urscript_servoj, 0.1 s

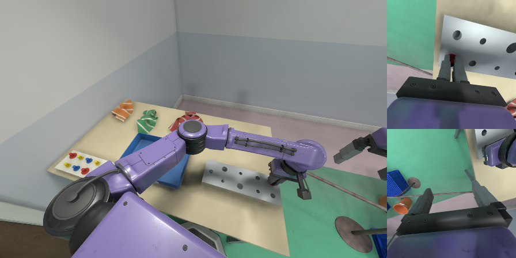R joints 152 47 33 97 -21 -101 59, 497 -312 1040, 0 0 -100, 0 100 0, 94. L joints 84 -11 93 67 -61 -111 127, 445 -159 857, 0 0 -100, -22 98 0, 11. Torso joints 675. Base. Head 28 48. Camera 119 37 1389, 59 31 -74, 47 -88 0
servoj([2.6584, 0.8127, 0.5830, 1.6860, -0.3749, -1.7672, 1.0275]) # right
rq_move(0) # right
servoj([1.4629, -0.1901, 1.6180, 1.1771, -1.0641, -1.9414, 2.2141]) # left
rq_move(224) # left
set_torso([0.675])
set_base([0.000, 0.000, 0.0000])
set_head([0.4892, 0.8392])

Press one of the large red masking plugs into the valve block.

servoj([2.6548, 0.8099, 0.5842, 1.6815, -0.3735, -1.7674, 1.0259]) # right
servoj([1.4587, -0.1907, 1.6145, 1.1675, -1.0649, -1.9402, 2.2047]) # left
rq_move(254) # left
set_base([0.000, 0.000, 0.0002])
